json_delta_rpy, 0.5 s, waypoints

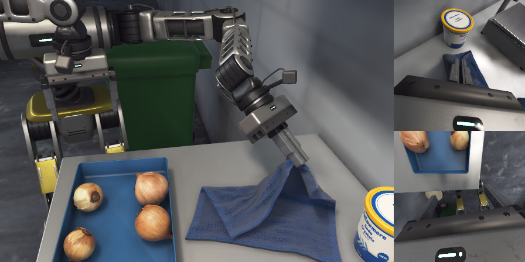R 401 44 1050, 0 0 -100, 0 -100 0, 110. L 655 409 1012, 73 35 -58, 43 -90 0, 4. Camera 1035 47 1390, -78 31 -55, 36 93 2

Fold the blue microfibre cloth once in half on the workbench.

{"right": {"position": {"x": 0.0, "y": 0.0, "z": 0.1}}, "left": {"position": {"x": 18.7, "y": 0.8, "z": -18.1}, "rotation": {"roll": 0.0, "pitch": 0.1, "yaw": 0.0}, "grip": 0.05}}
